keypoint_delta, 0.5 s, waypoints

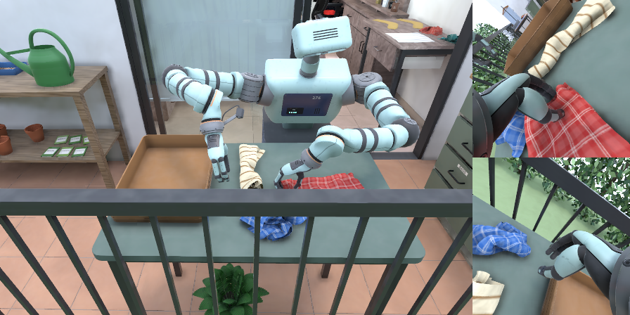R -39 521 639, 25 97 -3, -12 0 -99, 26, tips 13 20 105, 18 59 106, 4 59 105. L 153 636 706, 1 100 0, 100 -1 0, 32, tips 13 -19 104, 18 -63 105, 3 -64 105. Base. Camera 1468, -1 59 81, 100 2 0

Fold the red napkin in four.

R500501500501499504500500495t500500500i500500500m500500500 L507503499491501501511500501t501491498i500507499m500504499 B500500500
